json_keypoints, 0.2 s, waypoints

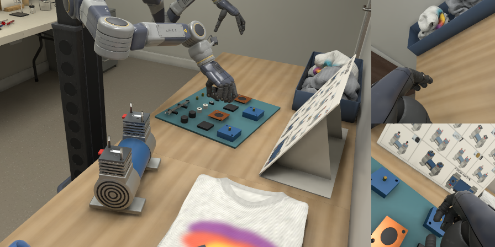R 533 -122 892, 0 0 -100, 99 -16 0, 12, tips 17 28 107, 17 66 107, 6 44 74, -10 40 66, -22 39 60. L 374 447 974, 0 0 -100, -97 -26 0, 96, tips 15 12 123, 21 -106 124, 4 -106 125, -13 -107 122, -28 -104 102. Base. Camera 847 -1200 1425, -32 81 -49, 92 40 5
{"right": {"points": [533.7, -122.0, 1012.2, 517.7, -119.9, 892.2, 549.0, -125.1, 892.2], "thumb": [17.1, 28.2, 106.5], "index": [17.4, 66.2, 107.5], "middle": [6.4, 43.7, 74.2], "ring": [-9.7, 40.3, 66.0], "little": [-21.6, 39.1, 60.0]}, "left": {"points": [373.9, 447.5, 1094.1, 318.0, 432.5, 974.0, 430.1, 462.5, 974.2], "thumb": [15.1, 12.0, 123.1], "index": [21.1, -105.7, 124.2], "middle": [4.0, -106.2, 125.3], "ring": [-12.5, -106.9, 121.5], "little": [-28.1, -104.4, 102.2]}, "base": [0.0, 0.0, 0.000]}

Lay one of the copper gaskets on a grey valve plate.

{"right": {"points": [539.1, -85.9, 992.5, 523.8, -82.7, 872.5, 555.0, -88.9, 872.6], "index": [16.8, 66.3, 107.6], "middle": [6.4, 43.7, 74.3], "ring": [-9.8, 40.3, 66.0], "little": [-21.4, 39.1, 60.2]}, "left": {"points": [373.9, 448.2, 1094.1, 318.1, 433.1, 974.0, 430.1, 463.1, 974.2]}, "base": [-0.1, 0.0, 0.000]}
